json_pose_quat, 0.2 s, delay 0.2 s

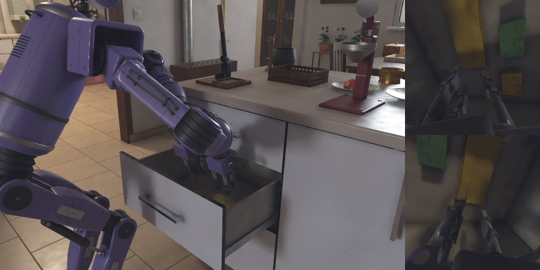R 475 -345 579, 31 0 -95, 95 1 31, 40. L 472 -159 579, 31 0 -95, -95 -1 -31, 40. Camera -383 -1092 1217, 65 68 -35, 72 -69 0
{"right": {"position": [0.475, -0.345, 0.579], "rotation": [0.112, 0.695, 0.701, 0.111], "gripper": 0.040}, "left": {"position": [0.472, -0.159, 0.579], "rotation": [0.111, -0.702, 0.694, -0.114], "gripper": 0.040}}

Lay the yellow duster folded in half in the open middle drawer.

{"right": {"position": [0.452, -0.373, 0.661]}, "left": {"position": [0.448, -0.132, 0.661], "rotation": [0.111, -0.702, 0.695, -0.112]}}
